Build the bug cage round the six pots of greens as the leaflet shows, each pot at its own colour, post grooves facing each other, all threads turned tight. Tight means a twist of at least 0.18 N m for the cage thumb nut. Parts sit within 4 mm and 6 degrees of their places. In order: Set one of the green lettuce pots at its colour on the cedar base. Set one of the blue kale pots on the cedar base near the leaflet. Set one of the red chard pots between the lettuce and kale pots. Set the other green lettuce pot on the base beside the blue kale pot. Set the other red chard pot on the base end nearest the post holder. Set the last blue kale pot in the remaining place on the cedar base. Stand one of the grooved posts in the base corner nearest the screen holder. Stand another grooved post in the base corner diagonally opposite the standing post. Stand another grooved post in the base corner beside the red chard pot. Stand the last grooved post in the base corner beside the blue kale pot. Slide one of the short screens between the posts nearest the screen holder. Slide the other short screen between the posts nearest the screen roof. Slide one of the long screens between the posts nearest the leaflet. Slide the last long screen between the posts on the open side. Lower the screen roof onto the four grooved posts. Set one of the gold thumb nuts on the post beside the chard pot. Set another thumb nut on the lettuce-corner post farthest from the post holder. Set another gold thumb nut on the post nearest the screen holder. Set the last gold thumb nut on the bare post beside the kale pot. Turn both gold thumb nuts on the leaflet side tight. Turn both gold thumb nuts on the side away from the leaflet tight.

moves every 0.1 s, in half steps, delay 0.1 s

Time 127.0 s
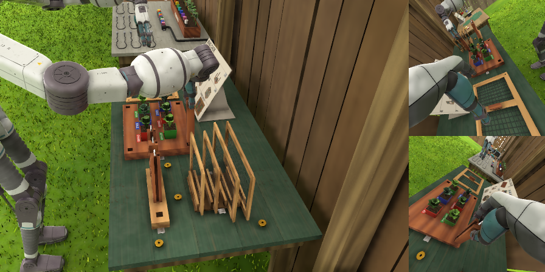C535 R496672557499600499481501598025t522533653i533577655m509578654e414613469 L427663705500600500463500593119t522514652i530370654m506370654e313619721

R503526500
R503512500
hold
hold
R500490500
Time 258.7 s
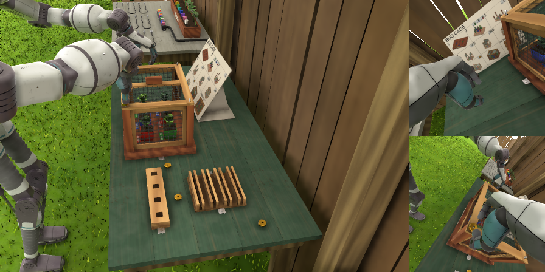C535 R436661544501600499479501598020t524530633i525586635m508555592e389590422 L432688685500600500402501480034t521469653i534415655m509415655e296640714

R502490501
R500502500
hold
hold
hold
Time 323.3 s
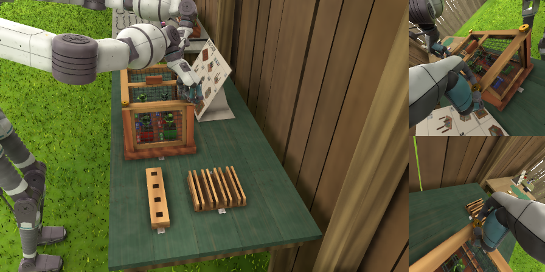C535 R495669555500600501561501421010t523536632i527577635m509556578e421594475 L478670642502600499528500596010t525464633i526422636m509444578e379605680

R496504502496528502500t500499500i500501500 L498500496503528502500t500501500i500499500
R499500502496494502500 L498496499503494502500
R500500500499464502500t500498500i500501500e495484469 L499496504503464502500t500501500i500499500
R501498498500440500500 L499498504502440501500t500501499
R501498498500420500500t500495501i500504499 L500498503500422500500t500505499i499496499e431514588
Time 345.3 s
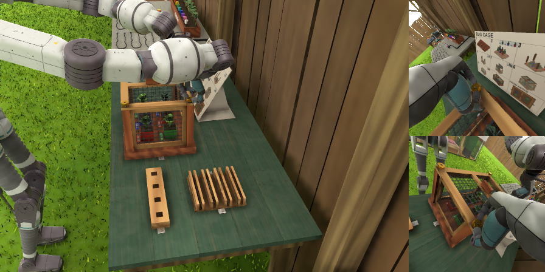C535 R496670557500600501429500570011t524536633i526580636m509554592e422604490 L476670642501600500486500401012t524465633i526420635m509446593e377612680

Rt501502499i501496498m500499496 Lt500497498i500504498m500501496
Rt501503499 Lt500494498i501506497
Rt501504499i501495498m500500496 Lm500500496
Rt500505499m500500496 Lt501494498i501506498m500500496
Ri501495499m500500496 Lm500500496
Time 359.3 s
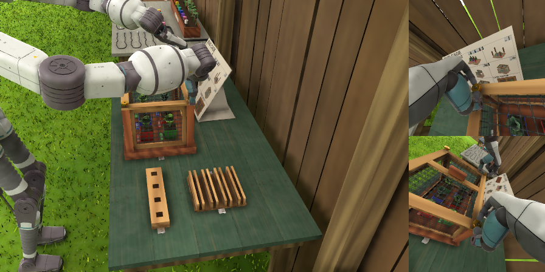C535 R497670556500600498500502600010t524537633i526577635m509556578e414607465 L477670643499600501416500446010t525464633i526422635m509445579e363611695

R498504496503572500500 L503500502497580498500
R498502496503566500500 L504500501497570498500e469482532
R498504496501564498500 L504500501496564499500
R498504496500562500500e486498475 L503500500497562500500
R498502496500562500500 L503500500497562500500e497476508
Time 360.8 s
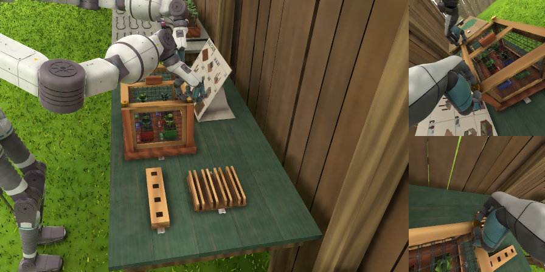C535 R495670555499600501587501451010t523537632i526577635m509556578e413609464 L478670642501600499491501600010t525463633i526422636m509445579e369608691

R498506503496584502500t503504499i501496498e521518593 L499502494503580502500t499496498i501505497m500499499
R499504504496564502500t502501500i500499500 L501500496504562501500t499498499i500502499m500500499
R499504504494542501500t501499500i500501500 L501500496504542501500t500499500i500499501m500501500
R500502503497514500500 L501500496503510502500t499500500i499498501m500501501
R502500501497490500500t501498500i500501500 L502498497503480502500t499500500i500497501
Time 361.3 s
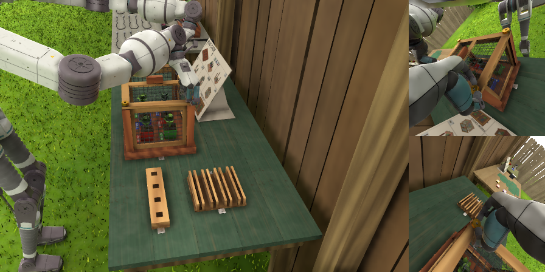C535 R495670555500600501545501411010t521536632i526578635m509556578e418614483 L478670641501600498546501589011t527465634i526423635m509445579e385605671

R501498498498470499500t501498500i500501500 L501498498504454501500t498500499e465506551
R501500498500458500500t501496501i500503500 L502498501504436501500t498503500i499496500
R501498498500448500500t501492502i499508500m500499504 L500498503502422501500t498506499i499493499m500500504
R501502498502438501500t502492502m500498509e487482433 L499504504500416500500t498507500i499493499m500500507e423518588
R501502498503430500500t502496500m500498509 L500502507500414497500t499503500m500501509
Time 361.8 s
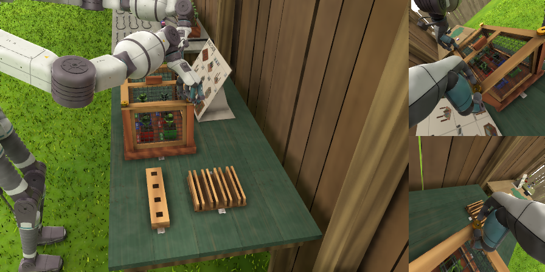C535 R495670555500600499573500432020t523529634i526584635m509555581e416611476 L478670641499600501494499600019t525470633i525416635m509445582e375607684

R502498497503426500500t501501499m500499509 L499500504498416496500m500500507
R501498498503426500500m500500506e475482429 L498500503497420498500t500498500m500500506e438490561
R503498500503428500500 L498500503498426499500t500499500
R503498500504432498500t500501500m500501502 L498500503500430497500
R503504500504434501500e478488449 L499504502500432497500e464502528
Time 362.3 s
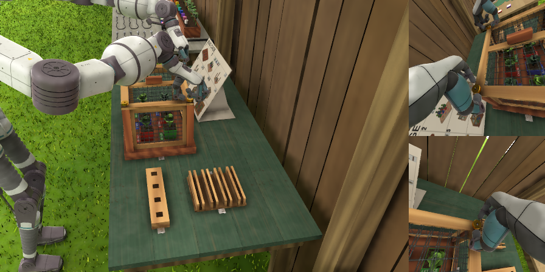C535 R496669555500600498600500493022t524529633i525587635m509554592e411606458 L478669642499600501428499570021t524471633i525413635m509446592e359606701

R503502500504436501500 L498502503500432497500e469534515
R504498501503440500500 L499500502500430497500e478542503
R503498500503446500500 L499500504501430498500
R503496500504452501500 L499498504501434498500
R502500501504460501500 L499500502501442498500
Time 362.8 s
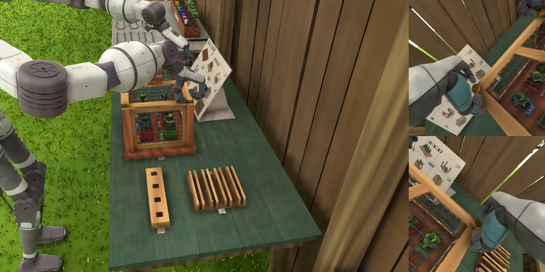C535 R496669555500600498589500546022t524529633i525587635m509555593e407603449 L477670643499600499401499513021t524471633i525413635m509446592e353611705

R503502500503470500500 L500504500503456500500
R503502500503482500500 L500504500503472500500
hold
hold
hold
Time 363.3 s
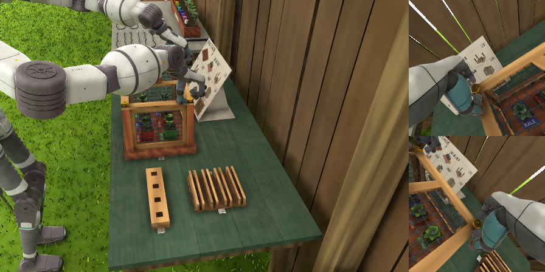C535 R497670555501600500578500563022t524529633i525587635m509555593e407603447 L477670643500600500401499485021t524471633i525413635m509446592e354614702

R499500502
R499502504t500504500i500496500e504492505 L503500502t500496500i500504500
R500502507499500502500t500505500i500495500e505492506 L504500505t500495500i500505500
R501500506 L504502505
R498508503i500495500 L500506503i500505500
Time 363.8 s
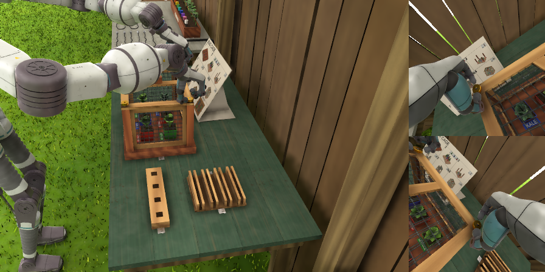C535 R497670556500600500578500563016t524533633i526583635m509555593e407602448 L478670644500600500401500485016t524467633i526417635m509446592e354614702

Rt500497500i500495500 Lt500502500i500505500
Ri500495500 Lt500504500i500505500
Rt500500499i500499499 Li500505500
Rt501507498i501496498m500500498 Li500505500
Rt501513496i502491495m500499496 Lt500498499i500501499
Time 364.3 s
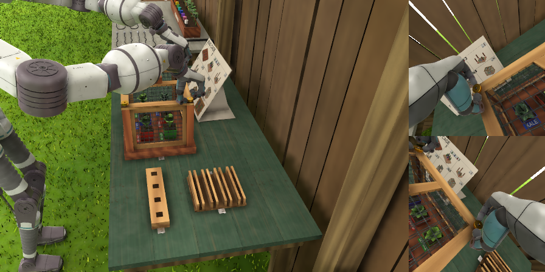C535 R497670556500600500578500563014t524532633i526578635m509555593e407602448 L478670644500600500401500485015t524470633i526423635m509446592e354614702

Rt501515495i502487494 Lt501493498i501504497m500500498
Rm500500496 Lt501488496i502509495m500501496
Rt501514496i502487495m500500496 Lt501486496i502513494
Rm500500496 Lt501488496m500500496
Rt502513495m500500496 Lt501487496i503515494m500500496
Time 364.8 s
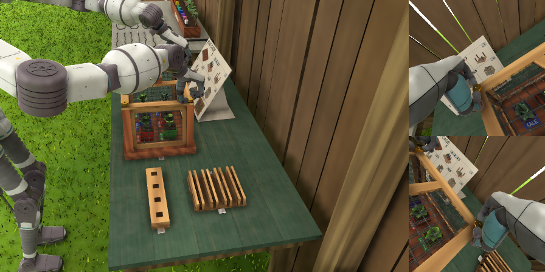C535 R497670556500600500578500563009t524536633i527576634m509554586e407602448 L478670644500600500401500485009t524465632i527424634m509447589e354614702

R500502500500502500500t502514494m500500496 L501500498500504500500t501487495m500500496
R500502500500518500500 L501502498500520500500i503515493m500500496
R500502500500536500500m500500497 L501502498500536500500m500500496
R500502500500546500500 L501502498500544500500
R501502498498548499500m500501498 L504502498498548499500m500499497e495486511
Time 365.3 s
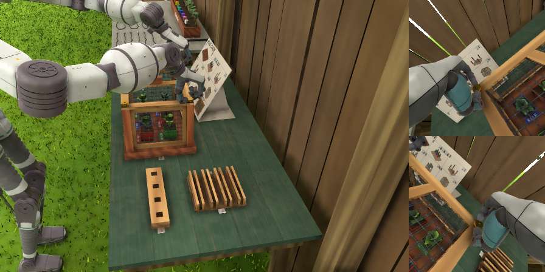C535 R496670556500600500588500548008t522537632i526576635m509554581e407603449 L478670644499600500400499503008t525464633i527424635m509446582e353613703

R501502498497548500500 L504502498498548499500
R500502497497544500500 L501502498500544500500
R502502497498528499500 L501502498500528500500m500499498
hold
hold
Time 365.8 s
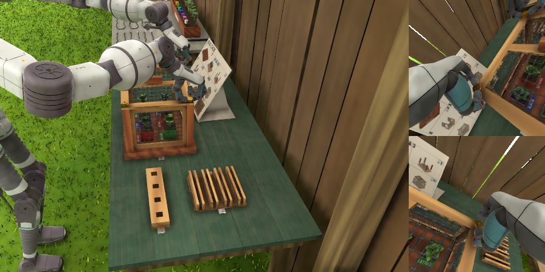C535 R496670556500600500599500516009t521537632i526576635m509555579e409606452 L478670643500600500407500536009t527464633i527424635m509445579e353611704

hold
R501504496499520502500 L501502498500518500500
R501504496499538502500e509502522 L501502498500536500500
R501504496500544500500t506513495m500501499 L501502498500544500500
R499504494500542500500 L500502497498542499500
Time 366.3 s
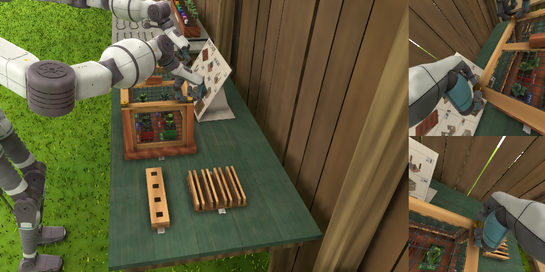C535 R496670556500600500600500500009t520537632i526576635m509555579e410606455 L479670643500600500414499551009t527464633i527424635m509444578e354611704

R499504494499528502500 L498502496498526499500
R501504496497512500500 L498502496500510500500
R500504493
hold
L496502495501504498500
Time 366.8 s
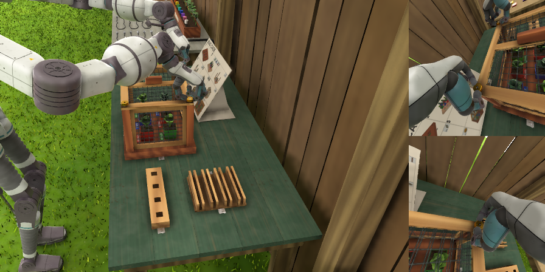C535 R496670556500600500599500484009t524537632i527576634m509556579e412607459 L479670643500600500423500564009t527463632i527424635m509444578e356611702

L495502494501520498500
L496502492500534500500
L494502491500542500500t497489496i503516492
L494502491500542500500e524502481
L493502492500528500500
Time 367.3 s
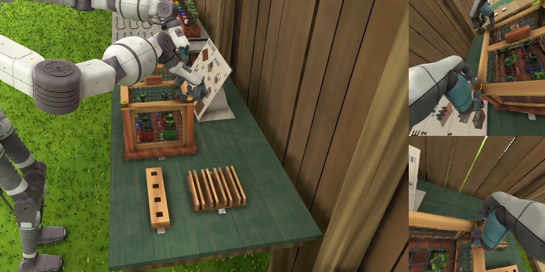C535 R496670556500600499599500484009t524537632i527576634m509556579e412607459 L479670643500600500440500580008t526463632i526424636m509444578e359612699

hold
hold
Rt503510497i502491496 Lt499492497i502512494
R500504490500500500500t501503499i501497499 L492504494503500500500t500497499i501505498
Rt500499500i499500500 Lt501500500i500501500
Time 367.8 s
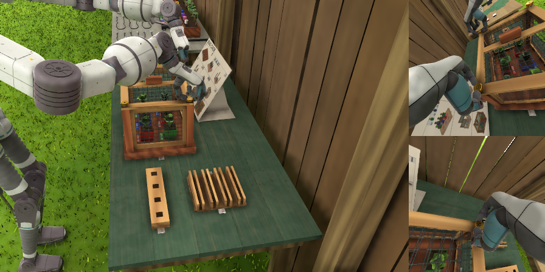C535 R496670556500600499599500484009t524536632i527576634m509556579e412607459 L480670643500600500447500585008t524463633i526424636m509444578e361612697

R500504493500502500500i499500500 L492504494500502500500t501501500i500499500
R500504493t499499500i499500500
R499504494502500501500 L497504498500498500500i500502499
R501502496502488501500t500498500i500501500 L497500498500476500500t501502500i500500499
R501500496500478500500t499494500i499506499m500499503 L496500499502454501500t501507502i499495499m500500502
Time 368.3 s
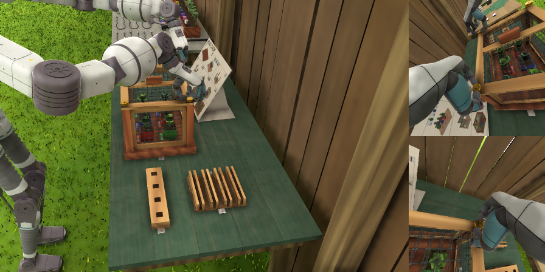C535 R496670556500600500599500485012t524535633i526578635m509556579e411607459 L479670642500600500445500583011t524464633i526422636m509444578e361612698

R501498496500484500500t500492501i499510499m500498508 L496500499500444500500t502510502i499489499m500501507
Rt500493500i499508500m500498509 L497498500501446498500t501509500i499490499
Rt500499500m500499509 L499500502501466498500t500502499i500496500m500500507
Rt500502500i500500501m500500506 Lt499497499m500500507
Rm500501504 Lm500500507
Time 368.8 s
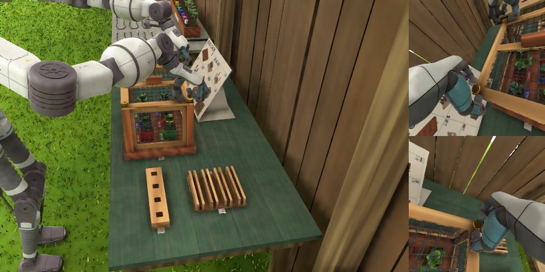C535 R496670555500600500600500494024t524527633i525588635m509554589e410607456 L478670643500600501417500556025t525474633i525412635m509445587e355610703

R500502500m500501502
Rt500501500i500499500 Li500502500
Rt500505500i500495500m500500501 L501500498t500496500i500505500
R500502500 Li500505500
Ri500495500 L501504498t500496500i501505500
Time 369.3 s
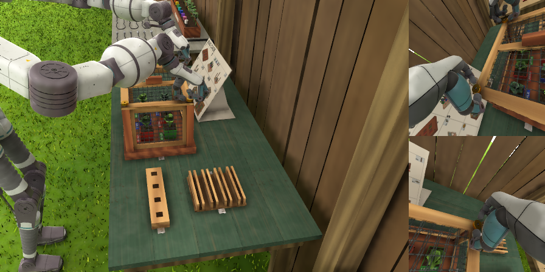C535 R496670555500600500600500494018t524531633i525584635m509554593e410607456 L478670642500600501417500556018t524469633i525416635m509445592e355610703

R500506500t500502500i500495500e501494498 Li501505500
Rt500498500i500495500 Lt500499500i501505500
Rt500497500i500495500 Lt500503500i500505500
Rt500499500i500499500 Li500505500
Rt501506498i501495497m500500498 Lt500497499i500502499
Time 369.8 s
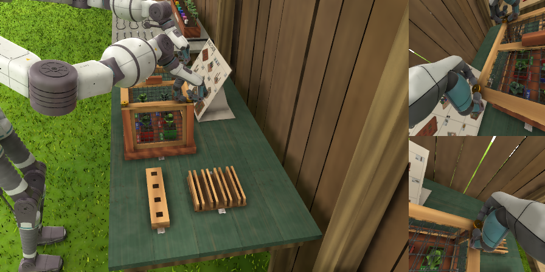C535 R496670555500600500600500494015t524531633i526578636m509554593e411606456 L479670642500600501417500556014t524468633i526423636m509445592e355611703

Rt501512496i502490495m500499496 Lt500490497i501506496m500500497
R500500500t502515494i503487493 Lt501487496i502508495m500501496
Rt501513495i502488494m500500496 Li502509496
Rt501514495i502486494m500500496 Li502510495m500500496
Rm500500496 Lt501489496i502512494m500500496
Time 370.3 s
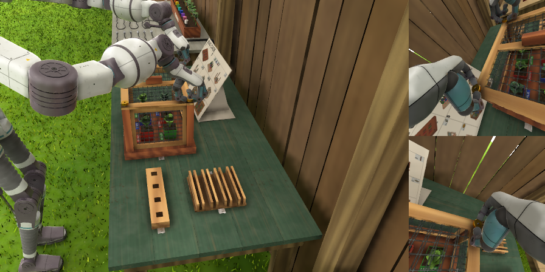C535 R496670555500600500600500494009t524536632i527576634m509554588e411606456 L478670643500600501417500556009t525465633i527424635m509446589e355611703

Rt502513495m500500496 Lt500488495i502513493m500500496
R500500503500502500500m500500496 L501502498500504500500m500500496
R499500502500514500500 L501502498500516500500m500500496e506496495
R499502502500530500500m500500497 L500502497500530500500m500500496
R499502502499538502500 L502502497500538500500
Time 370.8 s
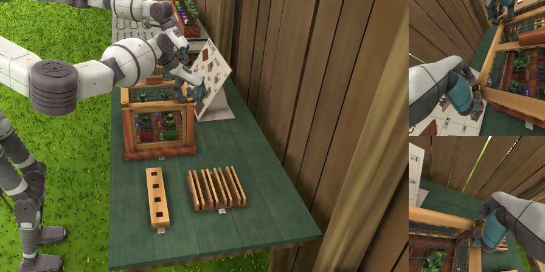C535 R496670555500600500599500487009t523536633i526576635m509554582e411606457 L478670642500600501421500562009t525464633i526424635m509446582e355610703

R500502500499540502500m500501498 L502504497499540502500t500488495m500499498
R500502500497540500500 L501502496499540502500
R498502499497536500500t505513494m500502498 L500502497500538500500
R498502499497524500500 L500502497500524500500
hold
